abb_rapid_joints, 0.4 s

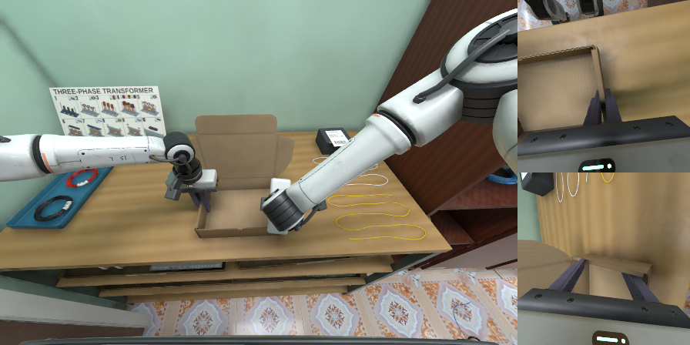R joints 109 5 -134 117 -129 64 -136, 463 -56 49, 59 -5 -81, -80 8 -59, 90. L joints 89 39 -108 99 -94 71 -118, 459 183 20, 0 -1 -100, -4 100 -1, 9. Torso joints 402. Base. Head 0 47. Camera 147 0 531, 68 0 -73, 0 -100 0
T_ROB_R: MoveAbsJ [108.5,4.6,-134.0,116.8,-128.6,63.7,-136.3], vmax, fine, tool0;
T_ROB_R: g_MoveTo 89.9;
T_ROB_L: MoveAbsJ [88.6,39.1,-108.1,98.6,-93.8,71.0,-117.5], vmax, fine, tool0;
T_ROB_L: g_MoveTo 9.2;
Set_torso [402.2];
Set_base [0.0,0.0,0.0];
Set_head [0.1,47.1];

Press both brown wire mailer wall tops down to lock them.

T_ROB_R: MoveAbsJ [107.6,5.2,-134.7,114.6,-126.0,60.8,-139.3], vmax, fine, tool0;
T_ROB_R: g_MoveTo 87.9;
T_ROB_L: MoveAbsJ [88.6,38.6,-108.0,98.0,-93.8,71.3,-117.5], vmax, fine, tool0;
T_ROB_L: g_MoveTo 6.6;
Set_torso [401.3];
Set_head [0.1,46.9];
